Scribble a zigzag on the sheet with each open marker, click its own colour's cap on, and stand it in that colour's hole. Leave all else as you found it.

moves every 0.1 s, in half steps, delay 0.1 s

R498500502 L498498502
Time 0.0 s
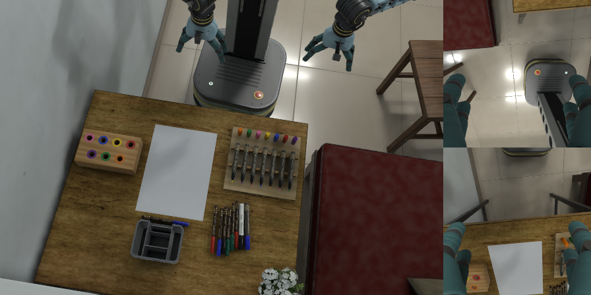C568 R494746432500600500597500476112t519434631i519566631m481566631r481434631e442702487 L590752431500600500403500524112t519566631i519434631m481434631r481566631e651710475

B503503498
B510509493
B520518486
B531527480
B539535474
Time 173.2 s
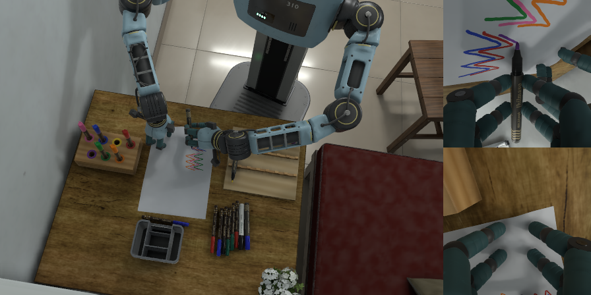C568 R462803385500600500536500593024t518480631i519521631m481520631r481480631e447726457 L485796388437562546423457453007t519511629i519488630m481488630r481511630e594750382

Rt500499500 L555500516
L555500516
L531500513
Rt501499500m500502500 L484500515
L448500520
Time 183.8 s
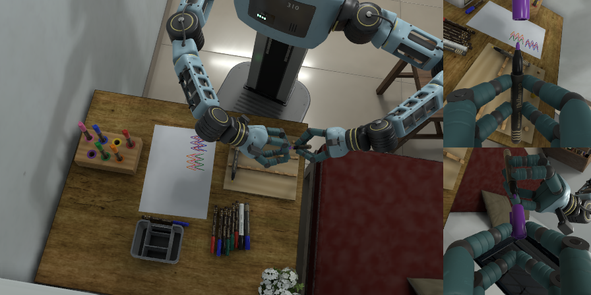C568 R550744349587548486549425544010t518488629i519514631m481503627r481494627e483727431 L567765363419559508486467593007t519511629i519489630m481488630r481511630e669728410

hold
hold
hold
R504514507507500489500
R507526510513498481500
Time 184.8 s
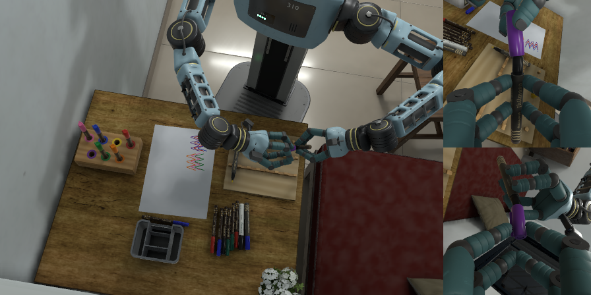C568 R554751351591540490540417538010t518488629i519514631m481503627r481494627e483734431 L567765363419559508486468594007t518511630i519489630m481488630r481511630e669728410

R507496510497500503500
R510494512493502511500
R510494512487502519500
R510498513484502522500i500449441
R510500512484502522500
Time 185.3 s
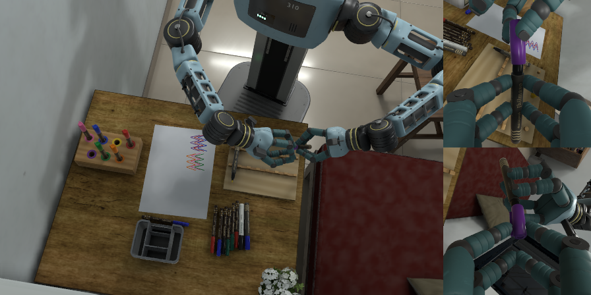C568 R556751352588545487546422542010t519488629i519514631m481503627r481494627e481733432 L568765363419558508486468594007t518512630i519489630m481488630r481511630e669728410

R507502510488502516500
hold
hold
hold
R499498503
hold
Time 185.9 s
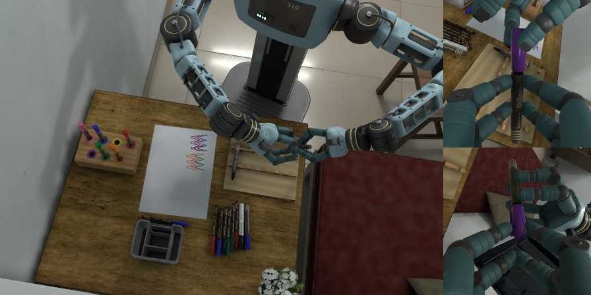C568 R557752353584552483553429546010t519488629i519514631m481503627r481494627e478731432 L567765363419559508486468594007t518511630i519489630m481488630r481511630e669728410

R501500504
R504504507
R509512510
R514520512
R517524514
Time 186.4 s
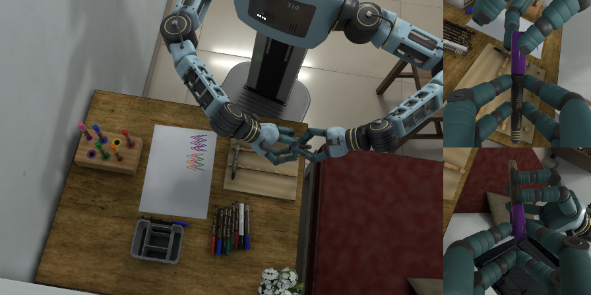C568 R557752354584552483553429546010t519488629i519514631m481503627r481494627e478731432 L567765363419559508486468594007t518512630i519489630m481488630r481511630e669728410

R519524515t500535475i500449440
hold
R514514510t500537471i500449445 Lt501463470i500548448m500548448r500452446
R506504506
R498494501
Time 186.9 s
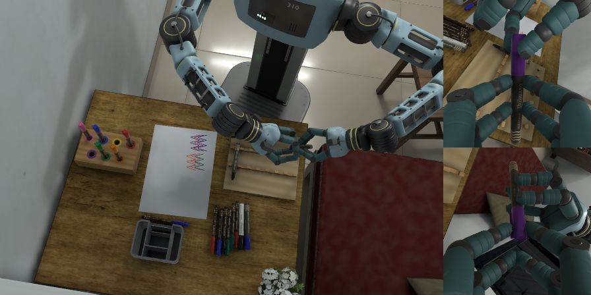C568 R558754355584552483553429546010t518489629i519514631m481503627r481494627e478732433 L568766363420559509486467593007t518512630i519489630m481488630r481511630e669728410

R493488498
R493486498
R493488498
hold
hold
